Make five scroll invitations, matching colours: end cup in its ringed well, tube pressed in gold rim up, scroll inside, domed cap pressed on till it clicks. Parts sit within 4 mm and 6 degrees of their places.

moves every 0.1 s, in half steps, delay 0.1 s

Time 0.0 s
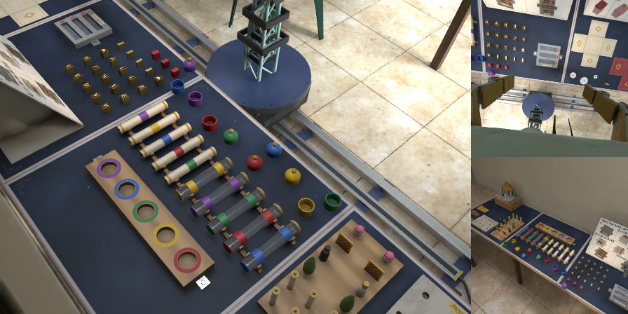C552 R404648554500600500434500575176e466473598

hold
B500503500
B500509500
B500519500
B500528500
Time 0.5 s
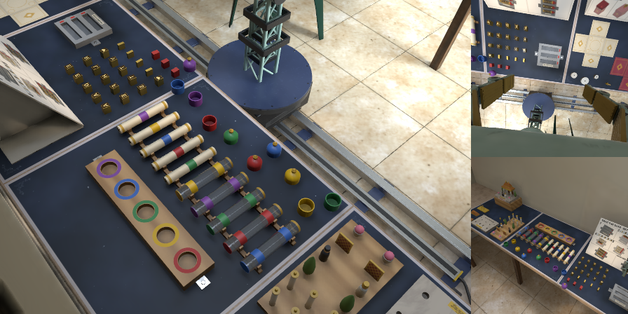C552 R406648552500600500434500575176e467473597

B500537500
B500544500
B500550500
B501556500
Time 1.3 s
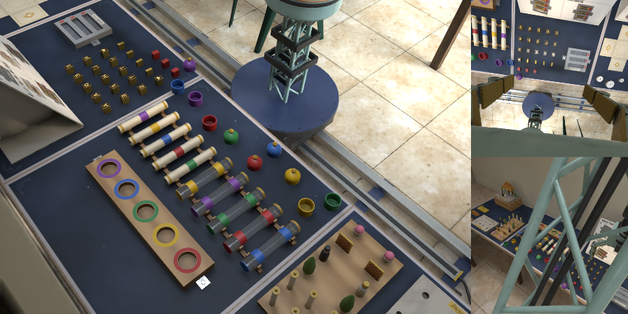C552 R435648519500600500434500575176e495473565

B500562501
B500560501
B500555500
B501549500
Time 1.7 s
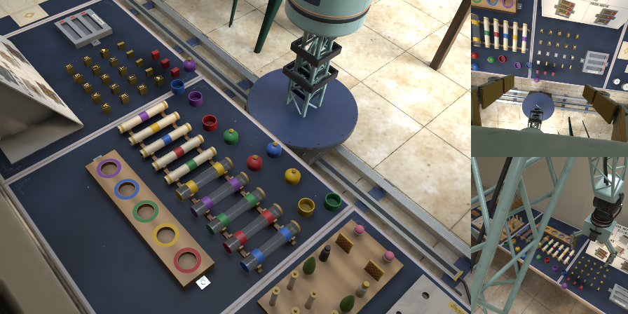C552 R453648498500600500433500575176e513473544

B501543500
B500536500
B500527500
B500518500
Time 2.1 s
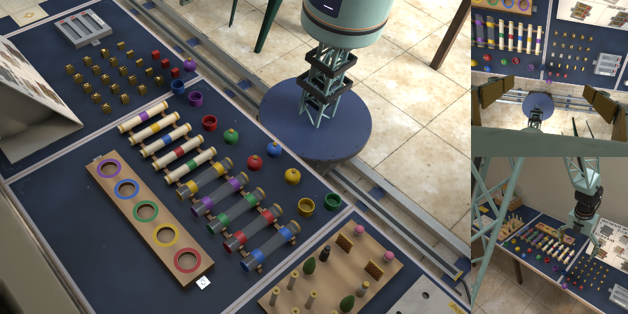C552 R465648485500600500433499575176e526473530

B500509500
hold
hold
hold
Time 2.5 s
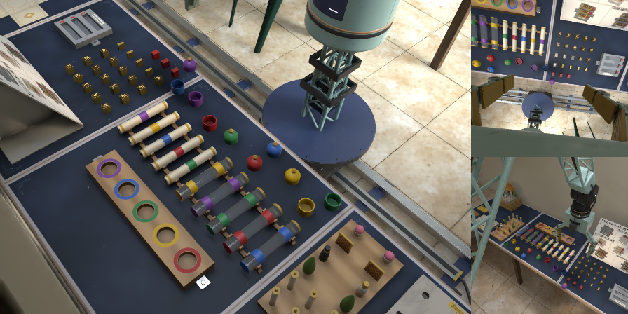C552 R467648482500600500433500575176e530473526

hold
R500502500500498500460
R501510498500492500460
R501520496500484500460
R502534494500476500460
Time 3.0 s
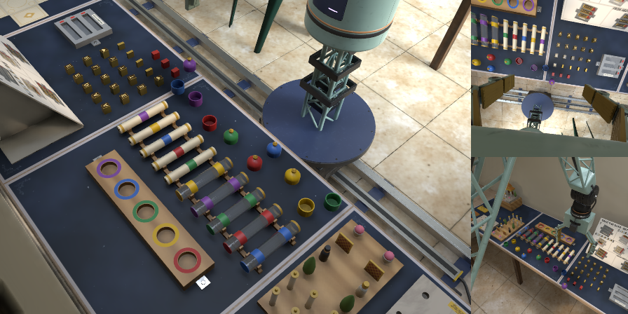C552 R467649482500600500431500573170e529473526

R504542495500470500460
R504546495500466500460
R504546493500464500460
R504548493499462502460
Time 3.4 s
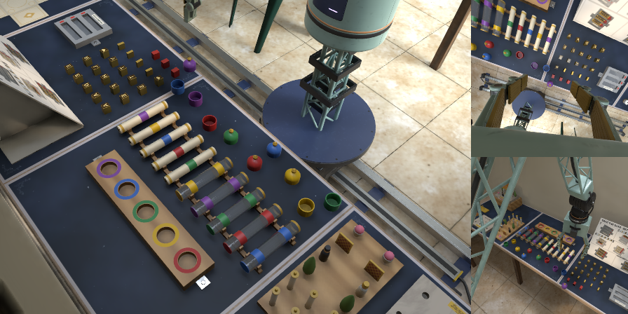C552 R468657481500600500417500556113e524478521

R503548492499464502460
R504546493498464499470
R504548493498464499500
R502550494499464502500
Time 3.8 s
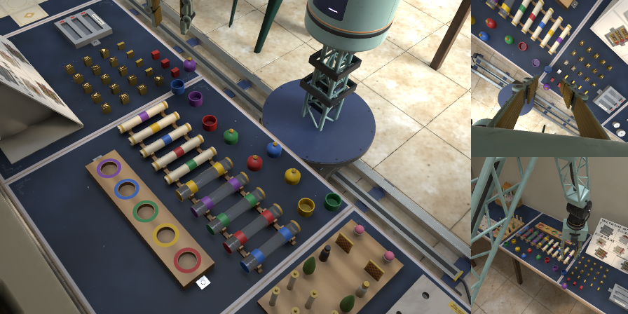C552 R469668479500600500404500530055e519483516

R503550492499464502500
R504552493500464500500
R504556495500464500500
R504560495497464501500
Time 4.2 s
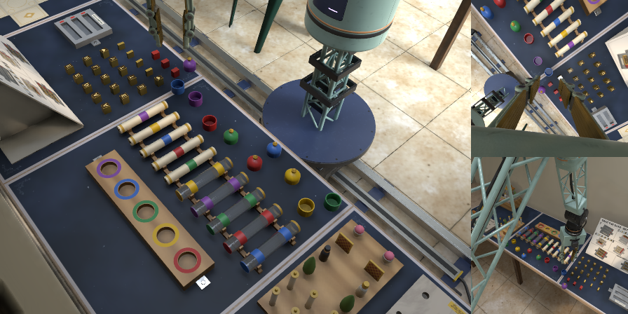C552 R469680478500600501400500501054e513491510

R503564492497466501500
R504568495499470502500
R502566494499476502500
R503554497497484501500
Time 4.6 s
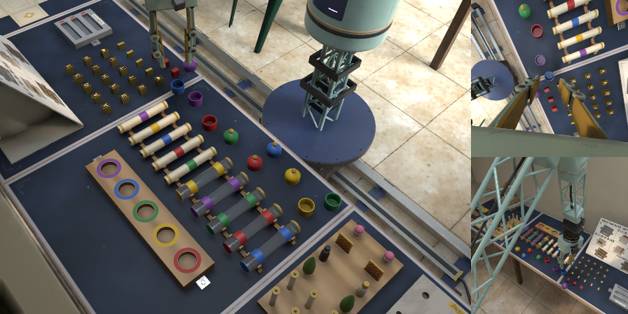C552 R470694476500600501403500475054e506500503

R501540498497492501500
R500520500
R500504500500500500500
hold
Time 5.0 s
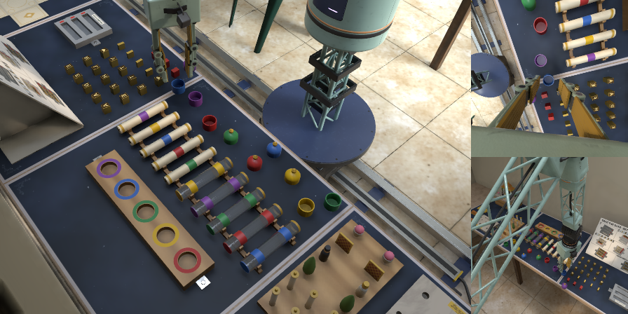C552 R470703476500600500405500467054e501507500

hold
R506504508500494500500
R511508517500488500500
R516512522500482500500
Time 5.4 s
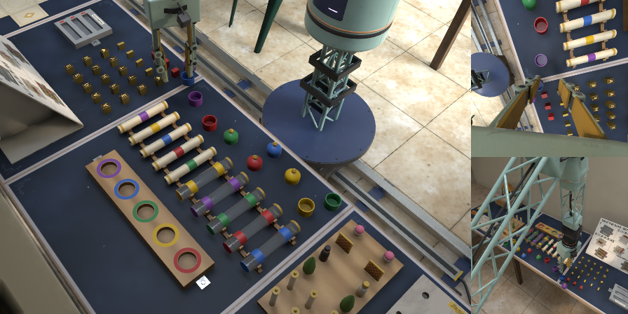C552 R471703477500600500406500466054e501507500

R517512525500478500500
R518512527500478500500
R515510524500482500500
R513508519500486500500
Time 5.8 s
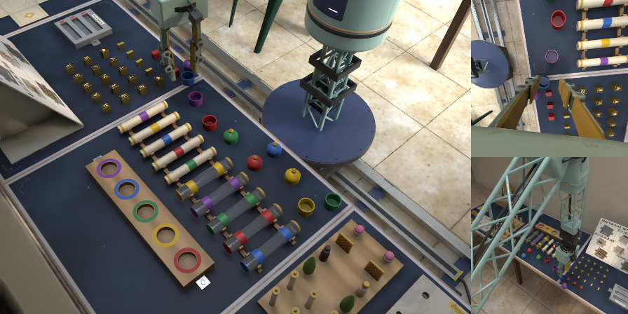C552 R474706482500600500413500451054e500508501

R509506511500490500500
R506504506500494500500
R501502503
hold
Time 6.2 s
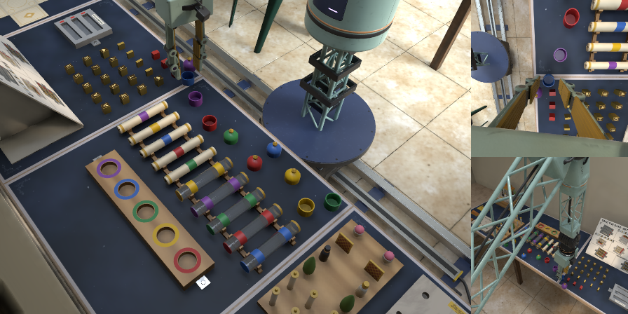C552 R476707485500600499417499444054e499508502

hold
R500512500
R501524503
R501528503
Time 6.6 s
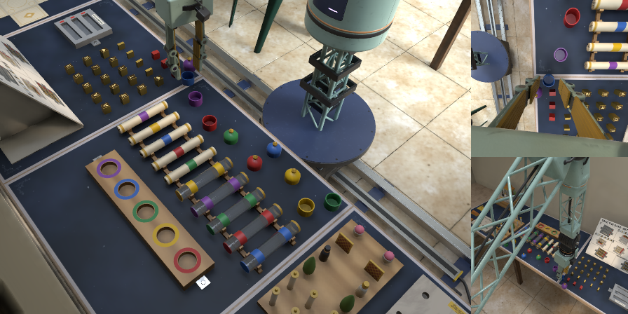C552 R476708485500600500417499444054e498509501

R501524503
R500512500500500500500
R500504500
hold
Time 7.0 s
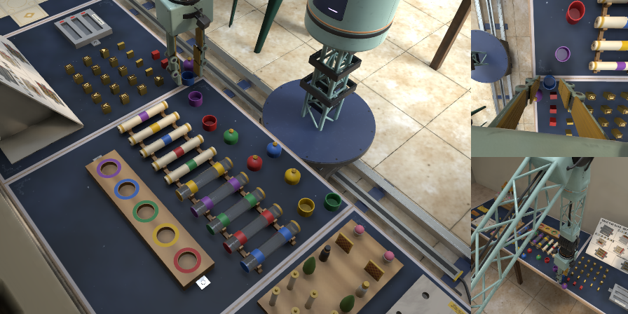C552 R476713485500600500417500444054e495513500

R500500500500500500472
hold
hold
hold
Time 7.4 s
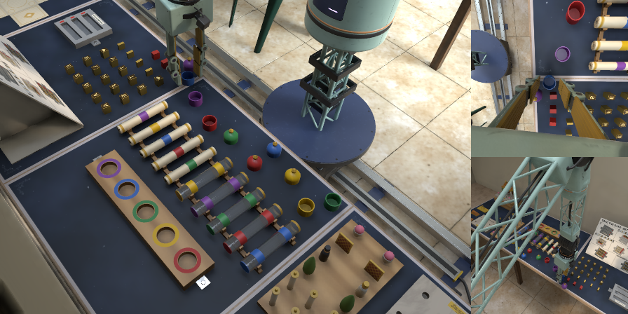C552 R476713485500600500417500444051e495513500

hold
hold
hold
hold
R500478500
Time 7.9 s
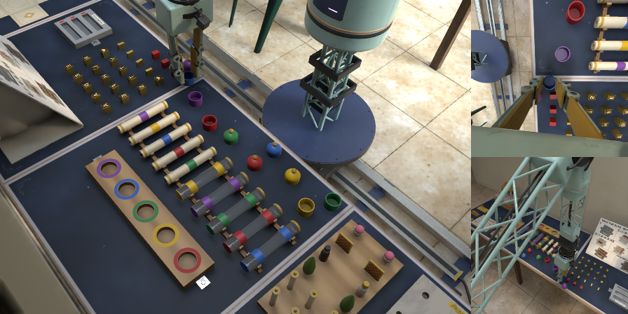C552 R476713485500600500417500444035e495513500

R499454496
R495438473
R485438446
R476452422
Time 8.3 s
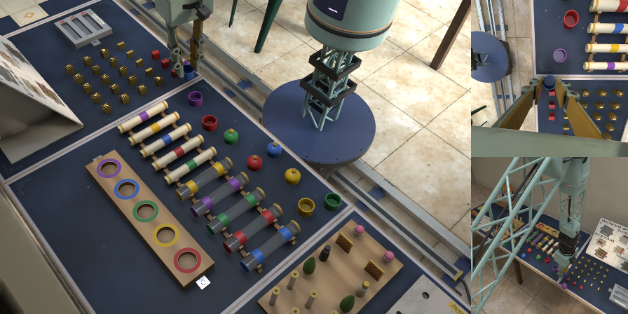C552 R476705483499600499417499444035e501506502

R469472405
R468492396
R468498396
R468500396
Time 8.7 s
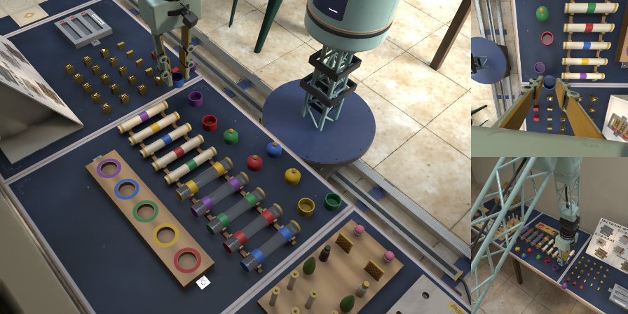C552 R470697464501600502417502444035e507506495

R469502394
R470502397
R470502397
R470502397
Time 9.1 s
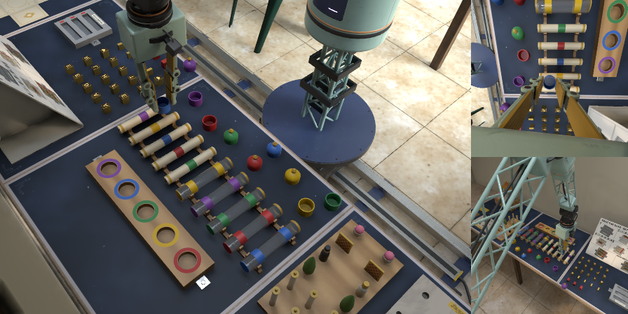C552 R463697441501600502417502444035e508513484

R468502396
R467502398
R470502397
R470506397
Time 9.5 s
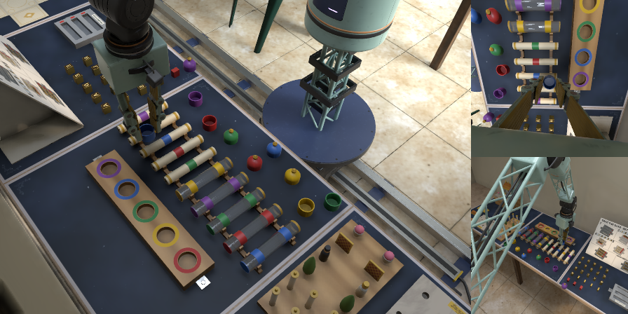C552 R457697418501600502417502444035e508524474

R470510401
R473518413
R478528429
R485534452
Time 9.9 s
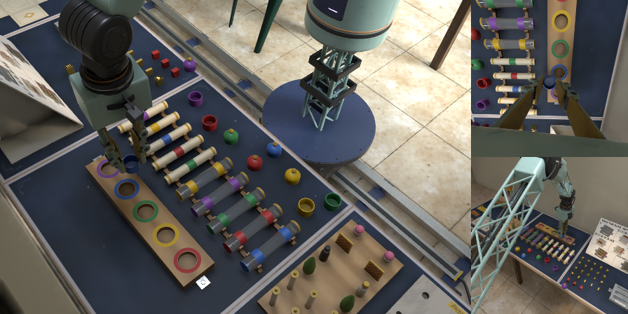C552 R451699397501600502417502444035e507538464

R491532476
R496520492
hold
hold
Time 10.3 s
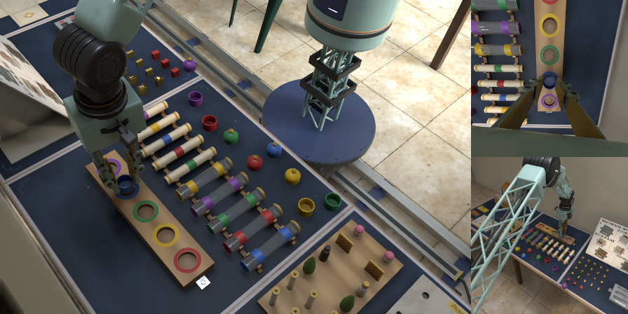C552 R449705390500600501417501444035e506546460

hold
hold
hold
hold
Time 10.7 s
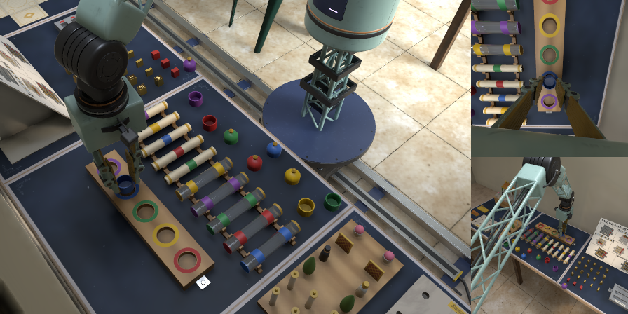C552 R449705390500600500417500444035e506546461

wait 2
R500506500
R502512501
R500518500
R500518500
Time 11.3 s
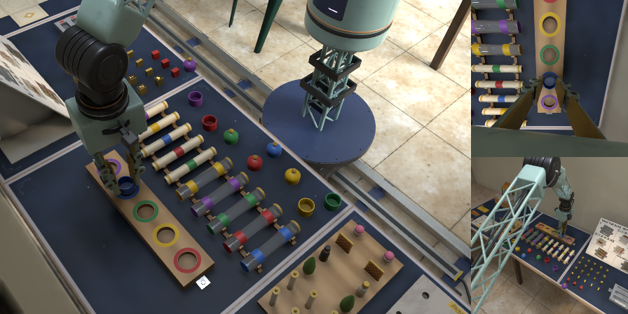C552 R449707390500600500417500444035e506547460

R500516500
R499514502
R499508502
hold
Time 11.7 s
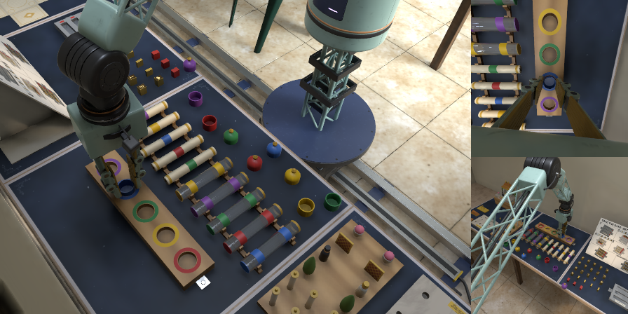C552 R449710390500600500417500444035e505549460

hold
R501502498500500500516
hold
hold
hold
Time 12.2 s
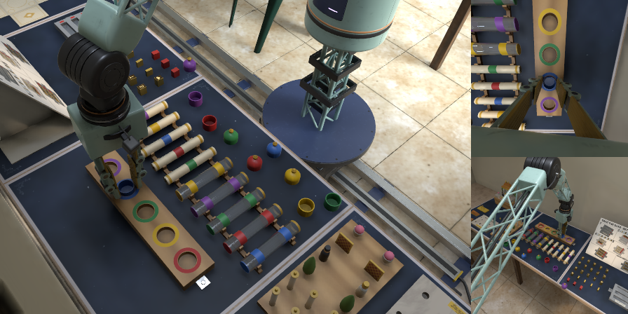C552 R449710390500600500417500444046e505549460

R500494500
R501478503
R504462508
R514454532
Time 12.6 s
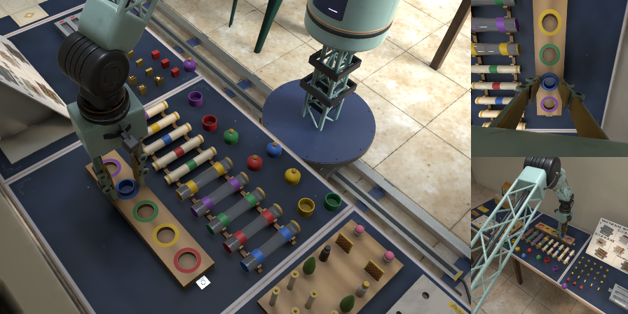C552 R449708390500600500417500444052e506548460

R527458558
R537472578
R540486588503500499500
R541496590
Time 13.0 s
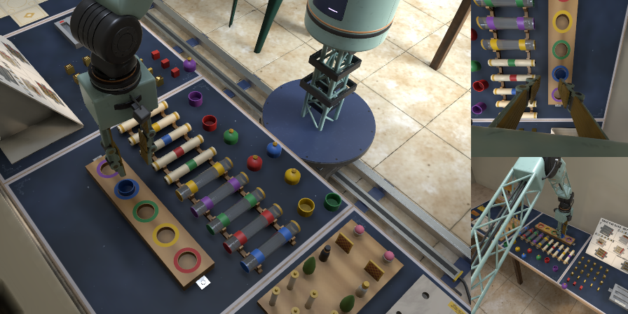C552 R454700401499600499417498444052e509533467

R542498593
R540500592
R541500590
R543500591
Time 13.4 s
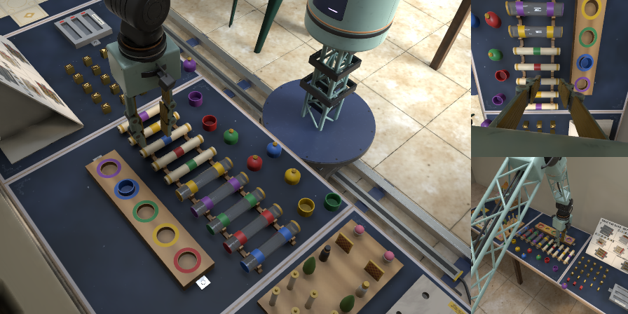C552 R463699422499600498417498444052e511520475

R542500593
R542500593
R543502591503500497503
R542504588
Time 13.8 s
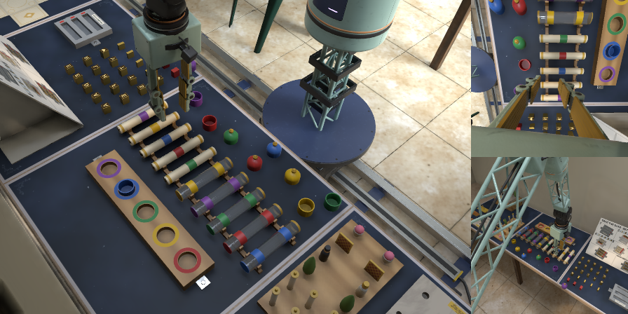C552 R472699442499600498417498444052e512511483

R539510585
R534520575
R526528560
R517532536
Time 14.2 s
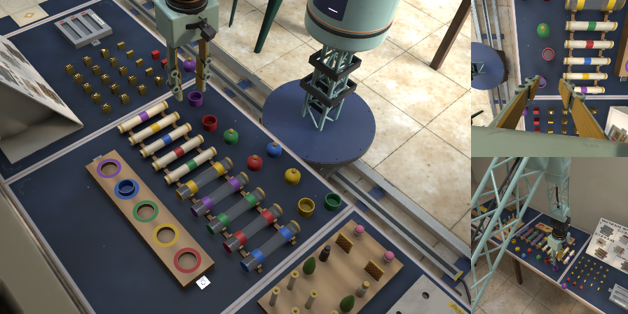C552 R481702460499600498417498444055e510506490

R509528516
R502518505
hold
hold
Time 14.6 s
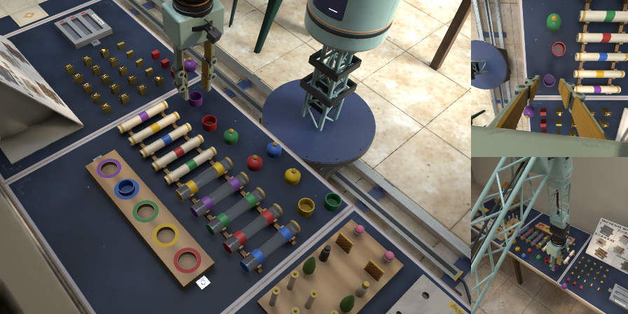C552 R483707466500600499417499444055e507510489

hold
R500512500
R502524501
R500528500
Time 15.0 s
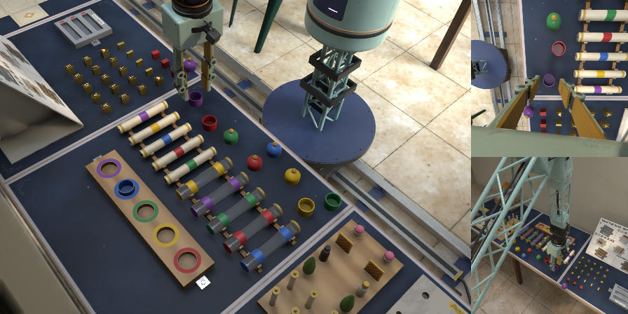C552 R483708466500600500417500444055e507511488

R500522500
R500512500
R500504500
hold
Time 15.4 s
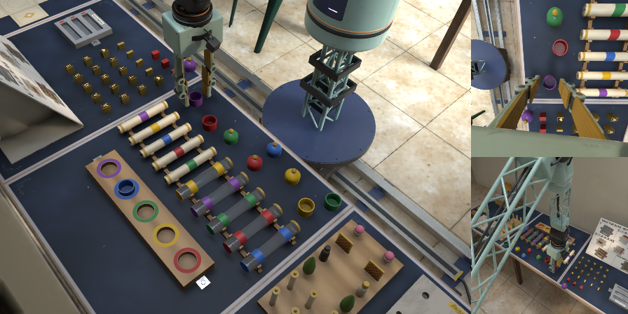C552 R483713466500600500417500444055e505515486

R500500500500500500471
hold
hold
hold
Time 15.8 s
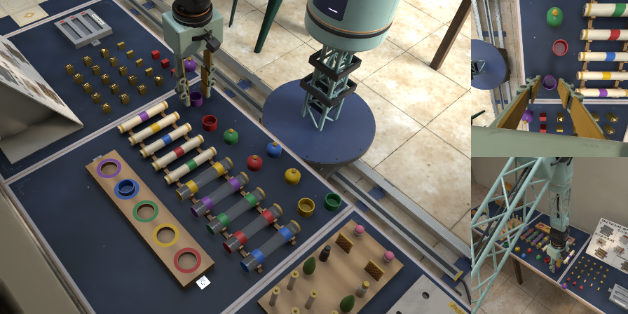C552 R483713466500600500417500444043e505515486

hold
hold
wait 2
R500476500
R495452496
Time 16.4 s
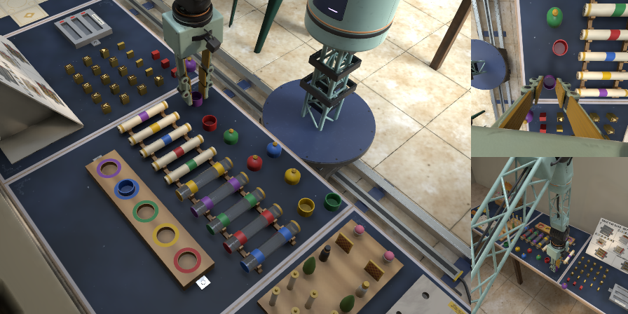C552 R483713466500600500417500444036e505515486

R482436477
R465438454
R449456434
R439474420
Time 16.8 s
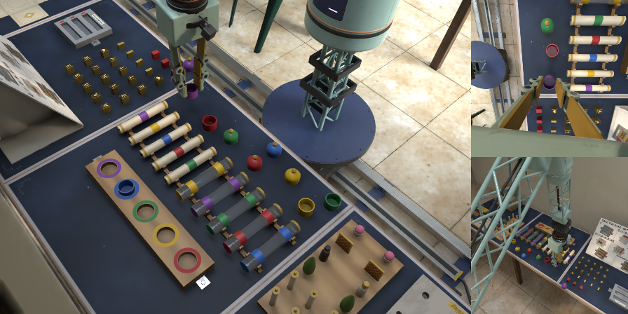C552 R479701461500600500417500444036e510506490

R433494412
R433498412
R432502413
R430502413
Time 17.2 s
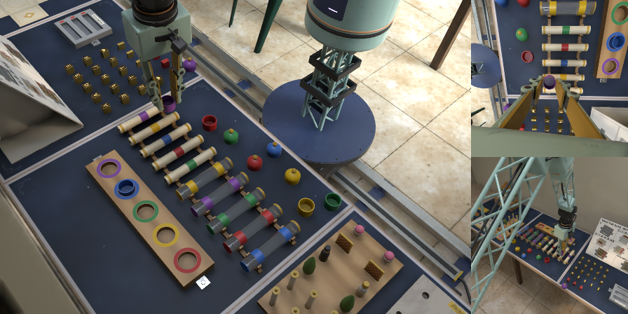C552 R465697442502600502417503444036e508513485

R432502413
R433504412
R433506412
R435512417
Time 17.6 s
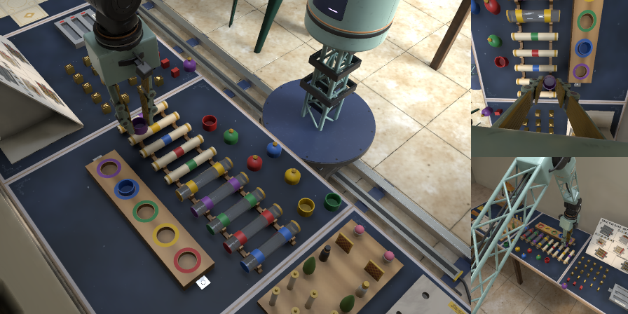C552 R451697423502600502417503444036e504524478

R443520426
R453528440
R467534459
R482534479
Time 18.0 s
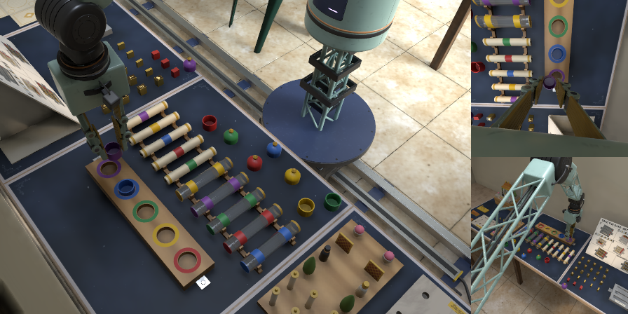C552 R439700407502600502417503444036e499540470

R494522494
hold
hold
R500506500
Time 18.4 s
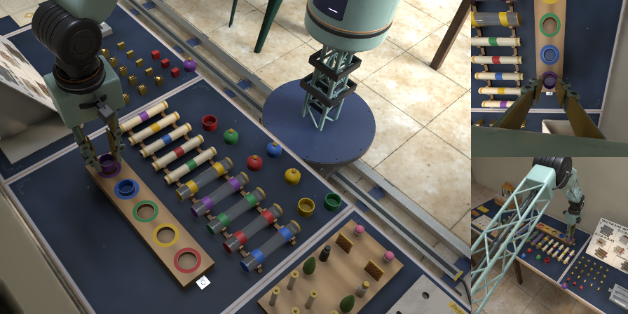C552 R436705404500600500417500444036e498544469

R500514500
R500520500
R500518500
R500516500
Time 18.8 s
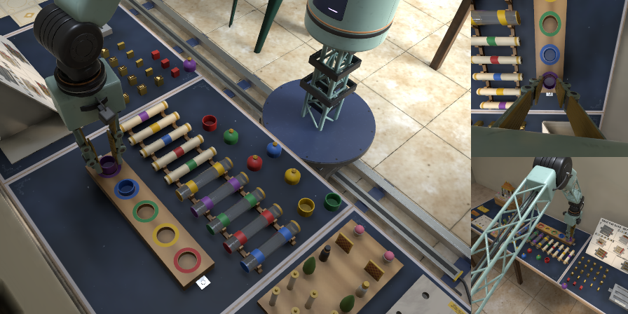C552 R436708404500600500417500444036e497546468

R500512500
R500508500
R500502500
hold
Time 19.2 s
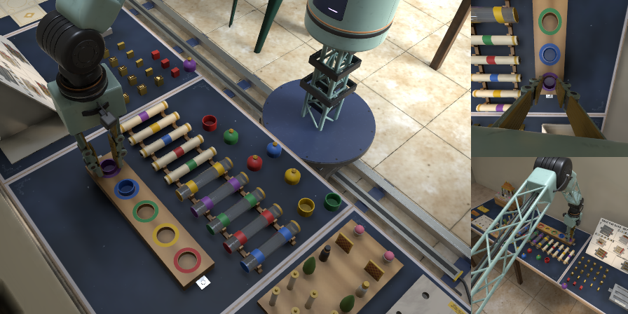C552 R436710404500600500417500444036e497547468

hold
R500500500500500500516
hold
hold
hold
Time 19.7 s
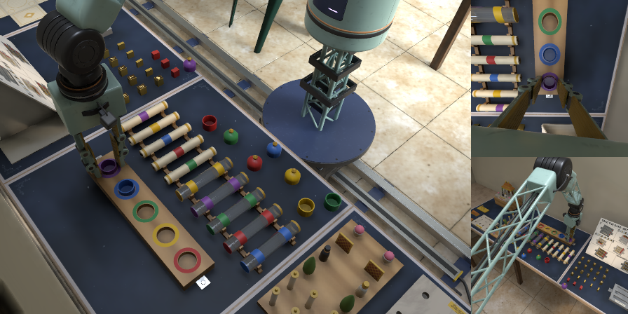C552 R436710404500600500417500444051e497547468

hold
hold
R500490500
R502472501
R515456511
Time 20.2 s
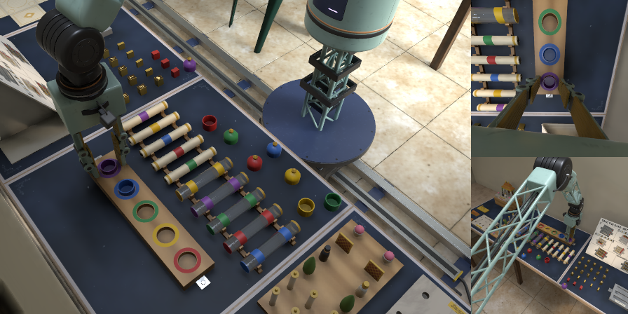C552 R436709404500600500417500444052e497547468

R539454528500502500500
R560464542502504501500
R574478549503506499500
R579490552503506499500
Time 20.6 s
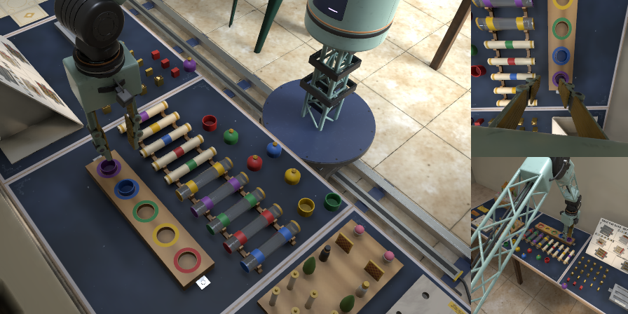C552 R446700411499600499416499446052e502534472

R580496557503504497500
R582498558503504497500
R581502555503506497500
R582502556503506497500
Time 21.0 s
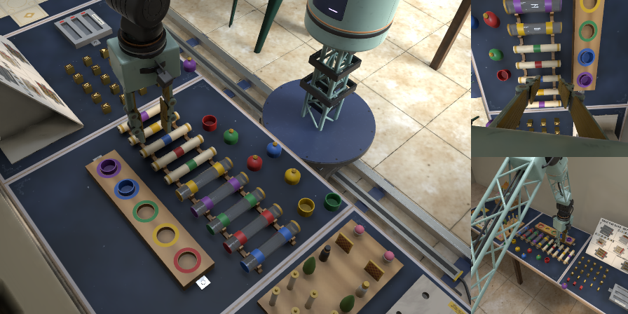C552 R464699424498600499414498450052e510520476

R581500555503504497500
R580502557504504495503
R579508554504506495503
R568516549503504497503
